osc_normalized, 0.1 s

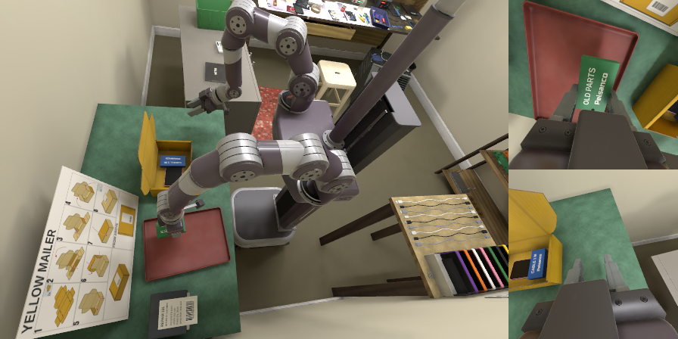R 466 -280 140, 77 -2 -64, -2 -100 1, 40. L 516 227 87, 1 1 -100, 19 -98 -1, 55. Base. Camera 439 466 946, -24 -46 -85, -97 12 21

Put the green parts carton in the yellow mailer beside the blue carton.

[0.000, 0.000, 0.000, 0.000, 0.000, 0.000, 0.14, 0.005, -0.129, 0.034, 0.003, -0.002, -0.028, -0.13, 0.000, 0.000, 0.000]
